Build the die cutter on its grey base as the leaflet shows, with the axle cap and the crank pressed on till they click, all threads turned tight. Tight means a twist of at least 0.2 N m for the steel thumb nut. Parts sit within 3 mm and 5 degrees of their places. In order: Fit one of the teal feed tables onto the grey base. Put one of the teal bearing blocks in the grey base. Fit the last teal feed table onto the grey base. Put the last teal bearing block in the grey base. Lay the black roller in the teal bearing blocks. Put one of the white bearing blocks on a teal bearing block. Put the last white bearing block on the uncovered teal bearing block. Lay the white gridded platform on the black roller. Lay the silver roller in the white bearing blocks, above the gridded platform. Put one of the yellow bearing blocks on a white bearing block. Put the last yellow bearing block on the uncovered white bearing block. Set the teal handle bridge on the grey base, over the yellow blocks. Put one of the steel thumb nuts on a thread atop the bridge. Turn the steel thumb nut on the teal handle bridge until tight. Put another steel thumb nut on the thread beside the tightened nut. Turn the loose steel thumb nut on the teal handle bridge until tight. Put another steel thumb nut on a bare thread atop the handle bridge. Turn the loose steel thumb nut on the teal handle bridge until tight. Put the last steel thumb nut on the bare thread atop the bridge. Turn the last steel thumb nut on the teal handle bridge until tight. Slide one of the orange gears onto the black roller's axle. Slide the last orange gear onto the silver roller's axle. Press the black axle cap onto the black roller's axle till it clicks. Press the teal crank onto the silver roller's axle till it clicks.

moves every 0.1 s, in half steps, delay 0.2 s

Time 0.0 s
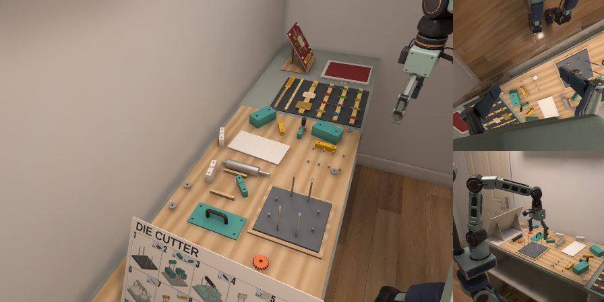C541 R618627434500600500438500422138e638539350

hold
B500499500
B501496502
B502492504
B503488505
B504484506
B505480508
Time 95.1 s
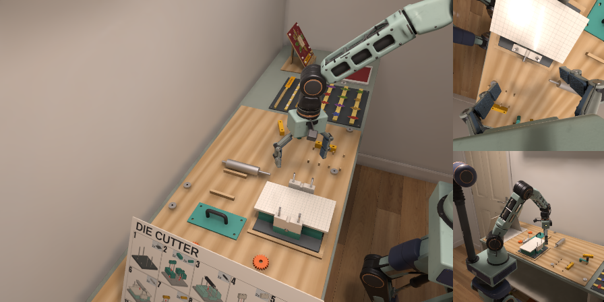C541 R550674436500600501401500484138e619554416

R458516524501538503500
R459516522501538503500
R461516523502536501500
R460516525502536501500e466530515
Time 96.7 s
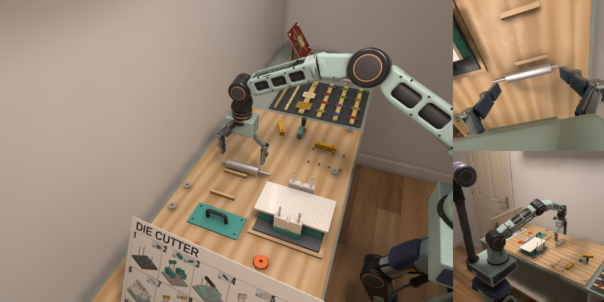C541 R508691461500600501409499541138e584592427

R502536501e498518511
R502542501
R500534500
R500522500
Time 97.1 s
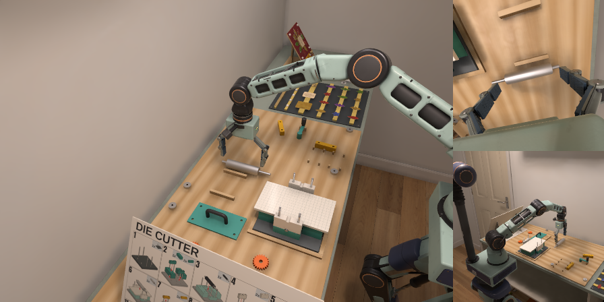C541 R509696462500600501409499541138e584595428

R500512500
hold
hold
R498500499500500500460
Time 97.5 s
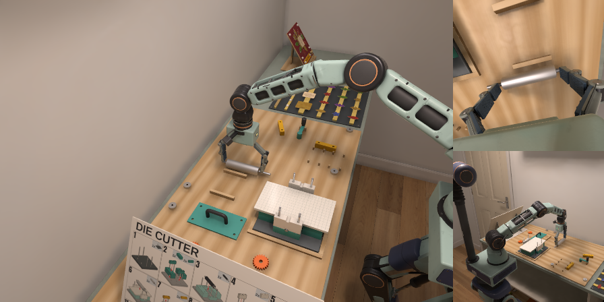C541 R509701462499600501409499541138e583596429

R498500499500500500460
R500500500500500500460
R500498500500500500460
R500504500500500500490
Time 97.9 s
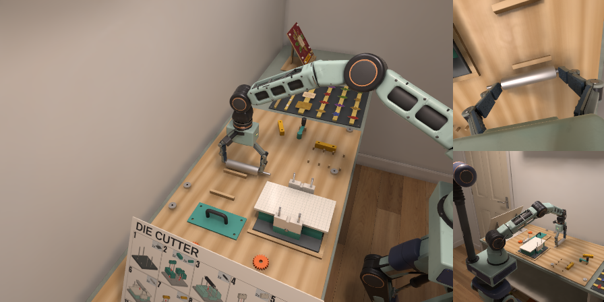C541 R509700461500600501409499541126e583596429

R500502500502500501490
R499502502502500501490
hold
hold
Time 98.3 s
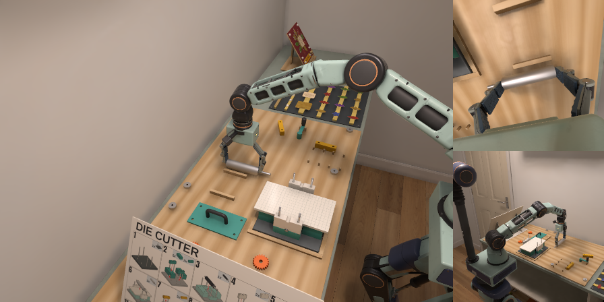C541 R509700461500600501409499541124e583596428

hold
hold
R502478497500492500500
R506452490500482500500
R510426483501472503500
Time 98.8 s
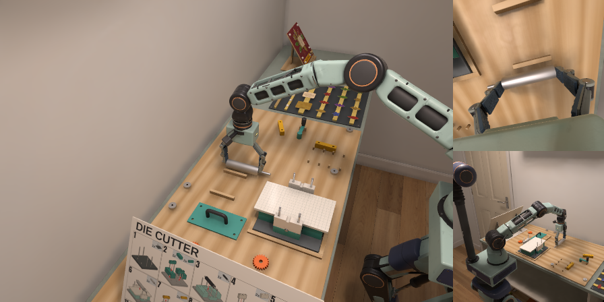C541 R509700461500600501408500539124e583595428

R518414473500464500500
R520418470500462500500
R519422467500462500500e535448493
R523426465499464497500e536454494
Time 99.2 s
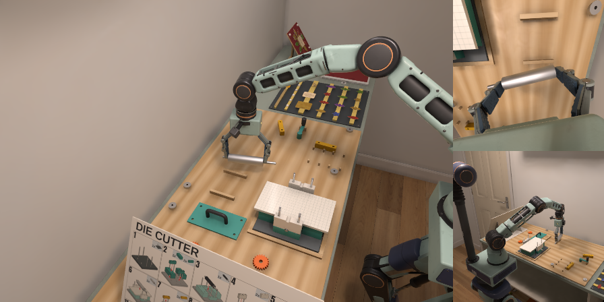C541 R512684456499600501401499515124e590583426

R525428461498464499500e535452488
R528434456500462500500e538448483
R533442452500462500500e538452483
R536452447498462499500e537452480
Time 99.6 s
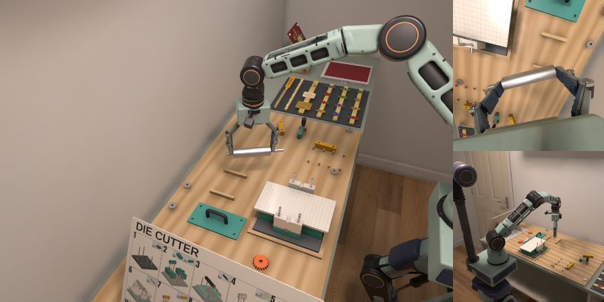C541 R517670448499600502401499486124e598572424

R539460442498464499500e538454478
R541470438501464498500
R542480437501462498500
R545490436498462499500
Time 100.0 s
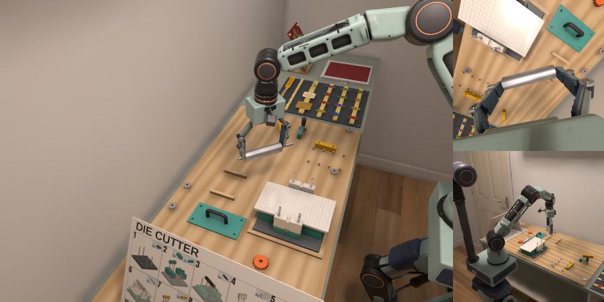C541 R525662435499600502409500458124e607561418

R545494436498464499500
R546496434498464499500
R544498433499462497500e530478481
R544506438499462497500
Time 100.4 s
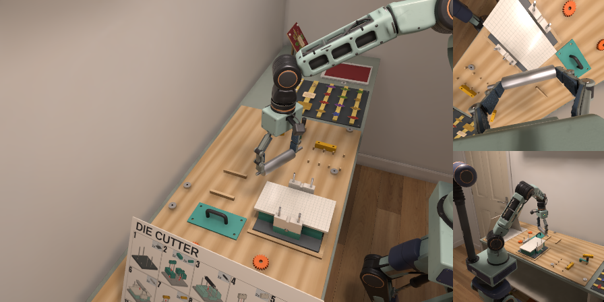C541 R535661421499600501425500434124e615554413

R542516441500464500500
R534532450500464500500
R524546463499466497500
R511550481498476499500
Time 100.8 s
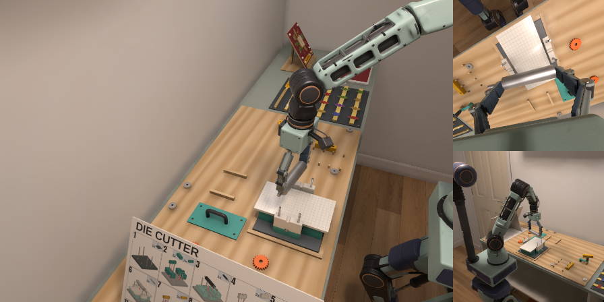C541 R543666408499600502447501415124e619550409

R506546494498486499500
R504530498
R500514500
hold
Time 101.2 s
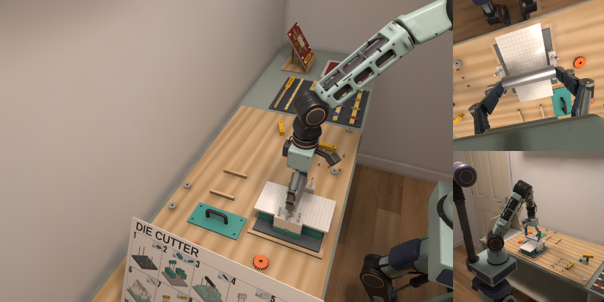C541 R545677406500600500458500409124e615554413

R500496500
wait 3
R502496501
R502498501
R502502501e498504508
R501506498
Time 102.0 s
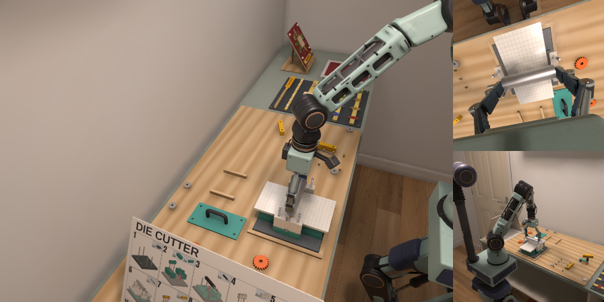C541 R545678406500600501457500410124e615554413

R501508498
R500508500
R500510500
R500512500
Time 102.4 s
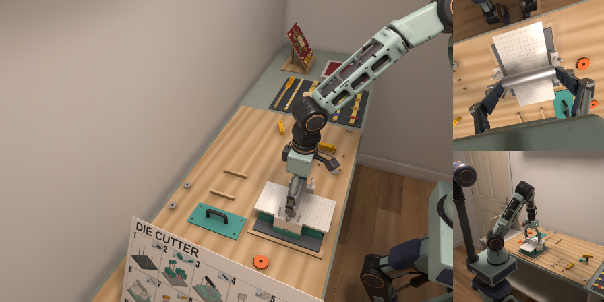C541 R545680406500600501457500410124e613555415

R500510500
R500502500502500501500
hold
hold
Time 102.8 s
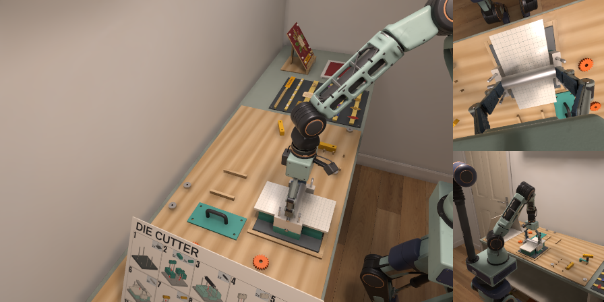C541 R545683406500600500458500409124e612556415

R502502501501500498514
hold
hold
R500500500500500500500
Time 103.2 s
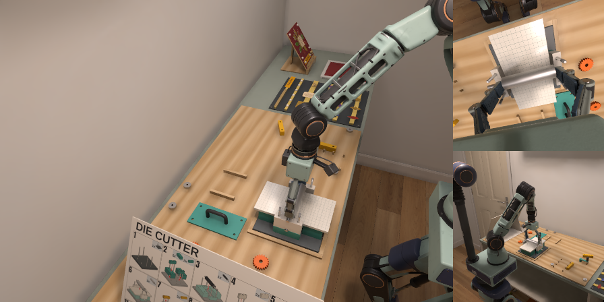C541 R545683406500600501457501410130e611556415

R500496500
R501472498500502500500
R503446502500506500500
R512442519503518499500
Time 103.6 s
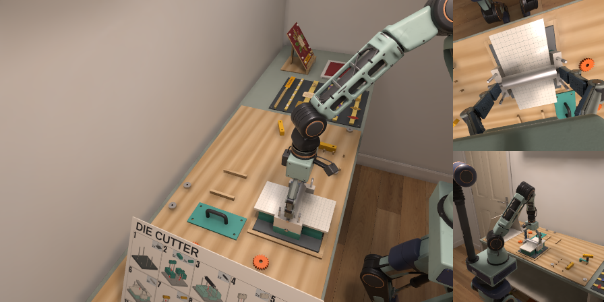C541 R545682406500600501457501410138e613555414

R520454537505530499500
R529472554505536499500e530484488
R534488564504536498500e527492497
R537496571504536498500e521494496
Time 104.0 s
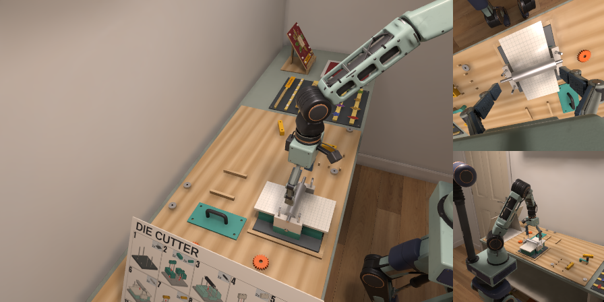C541 R548671411500600504443503418138e620550409

R536498570505536499500e516494496
R537500568507536500500e515494497
R538500569508536498500e513496498
R538500569508536498500
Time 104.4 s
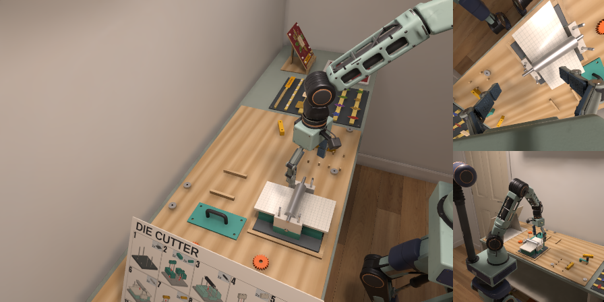C541 R556670426502600506423506437138e625548409

R538502566507534500461
R536508565508536502500
R534514564508536502500
R533522561509534501500
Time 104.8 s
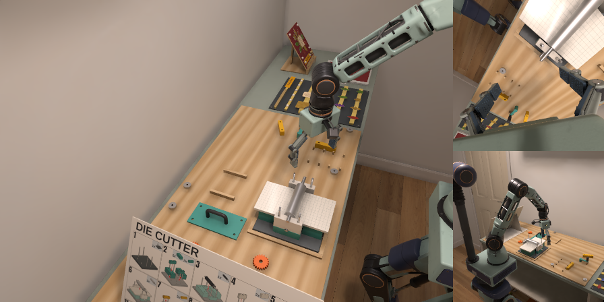C541 R565671441505599511409509460133e627548409

R534530564509534501500
R534530564508536502500e498514527
R535528562510536503500e499514525
R535528562510534503500
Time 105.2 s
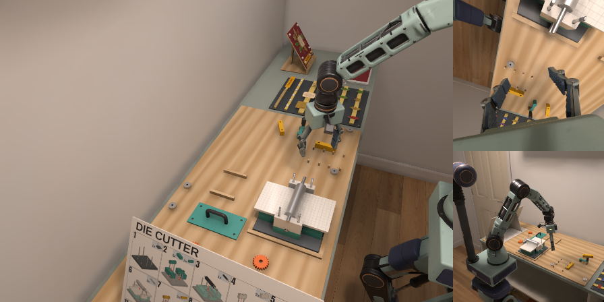C541 R572676455507599514401509487099e626551414

R535528562510534503500
R534528564510534503500
R534528564510534503500
R534528564510534503500
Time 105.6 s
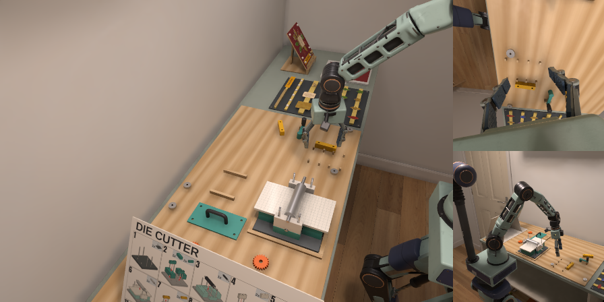C541 R580682469509598519401506514099e625554419

R533528561509534505500
R530524555509530505500e497520524
R523518544508524502500e499516521
R514510524506514501500e497508510
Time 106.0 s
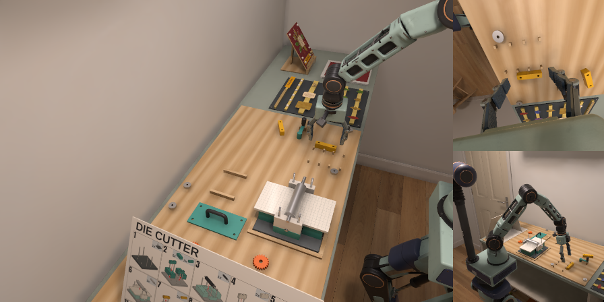C541 R588688483511597522408502539099e624559424

hold
hold
hold
hold
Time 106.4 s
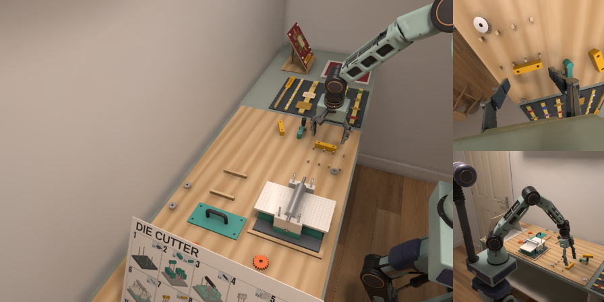C541 R590690487512596524412499547099e624560426

hold
R497518501
R496538502500498500500
R499546502
R500540500
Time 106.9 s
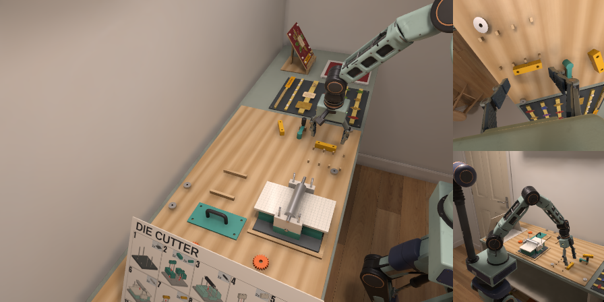C541 R590693487512596524412499547099e622562428

R500528500
R499514502
R500504500
hold
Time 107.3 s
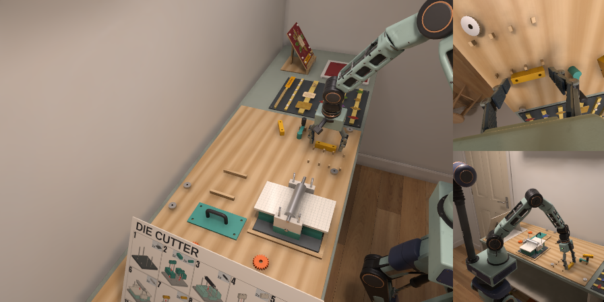C541 R590701487512596524411500546099e619565430

R500500500500500500460
R500500500500500500460
R500500500500500500460
R500500500500500500460
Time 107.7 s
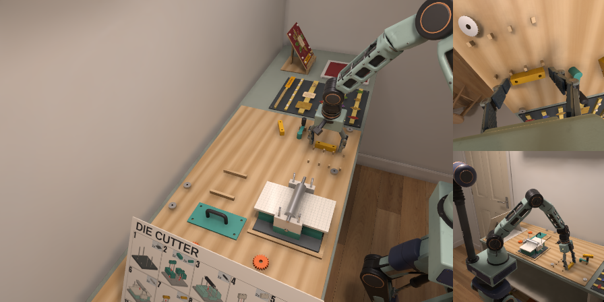C541 R590701487512596524411499546093e619565430

R500500500500500500490
R500500500500500500490
R500500500500500500490
hold
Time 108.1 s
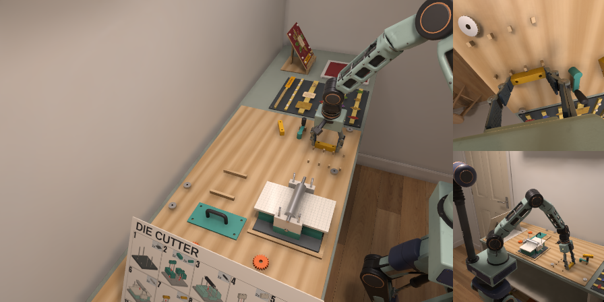C541 R590701487512596524411499546079e619565430

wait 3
R500470500
R497442494
R486430473
R474432450e511460453
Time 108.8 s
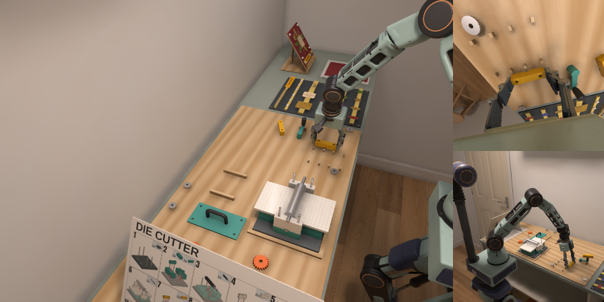C541 R589694487512596524411499546079e621561427

R459444427e502462450
R454458417498498499500
R451466413
R451468413498498499500
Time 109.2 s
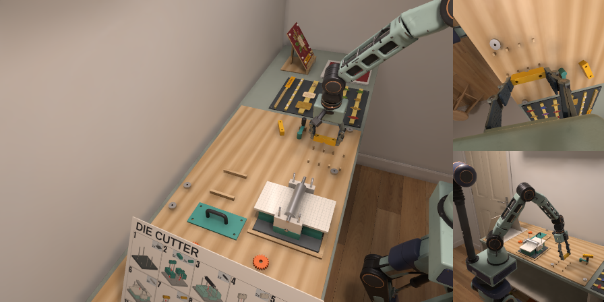C541 R581682473512596524411499546079e622553416

R451468413500498500500
R451468413500496500500
R450466412497496501500e499484462
R451466413e499488467
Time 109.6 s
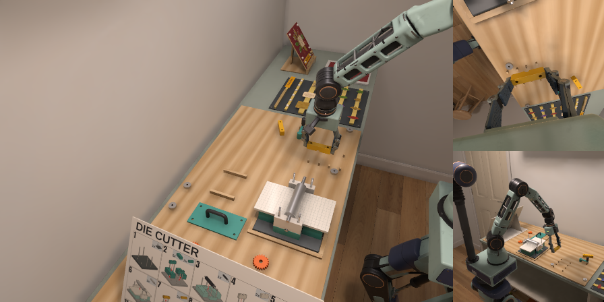C541 R571675454511596525410499544079e619548405

R453468414e494490466
R453468414500498500500e492490467
R454468417e491494472
R455472422
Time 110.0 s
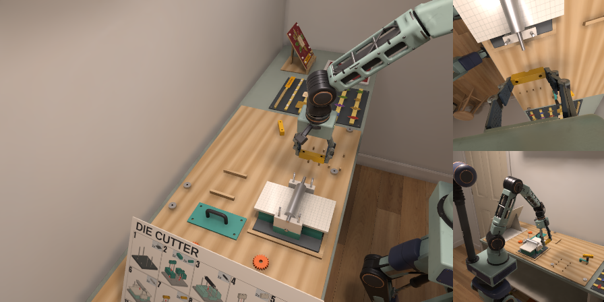C541 R560668434511596525410499543079e618545397

R469494442
R482514468
R494520490
R498514499
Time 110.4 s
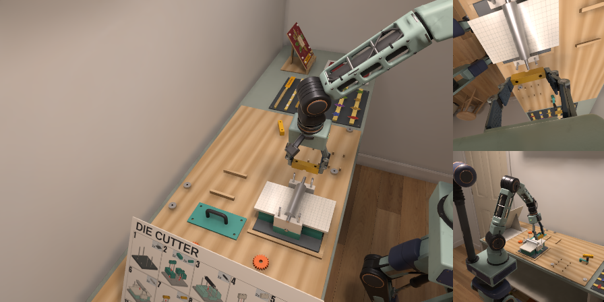C541 R553666422511596525409499542079e615546394

R500508500
hold
hold
hold
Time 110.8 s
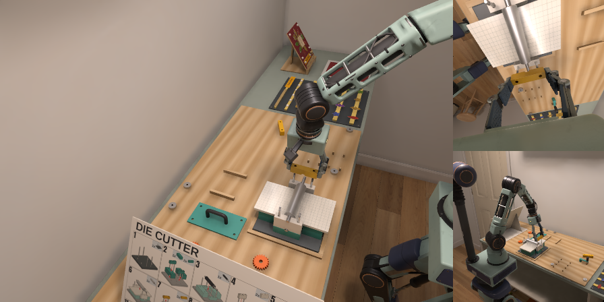C541 R553668422510596524409499542079e614546395

R500504500
R500508500
R500508500
R502508501
R502510501
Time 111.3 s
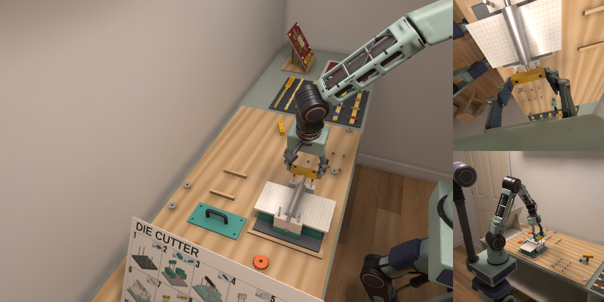C541 R553669422510596524409499542079e613546395

R500512500
R500514500
R500516500
R500518500
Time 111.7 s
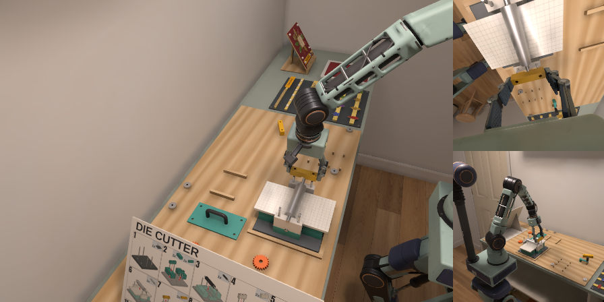C541 R553672422510596524409499542079e612547396

R500518500
R500510500
hold
hold
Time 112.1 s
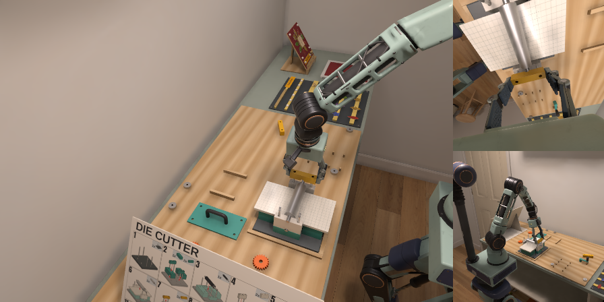C541 R553674422511596524409500542079e610548397

R502506504
R503504506
hold
hold
R499498497
